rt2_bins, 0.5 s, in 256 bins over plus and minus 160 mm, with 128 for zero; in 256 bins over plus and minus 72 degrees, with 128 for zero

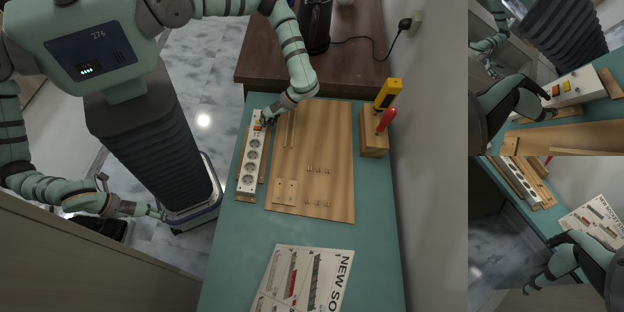R 439 -50 109, 0 0 -100, 47 88 0, 81, tips 13 -10 103, 18 89 104, 3 90 105. L 270 429 74, 0 -5 -100, 12 99 -5, 10, tips 12 -24 104, 13 -56 105, 5 -37 62. Base. Camera 769 163 819, -50 12 -86, 38 92 -9

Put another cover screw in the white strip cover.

0 128 128 128 128 128 128 0 128 128 128 128 128 128 128 128 128 213 112 126 128 128 187 224 128 128 128 128 128 128 128 128 128 128 128 128
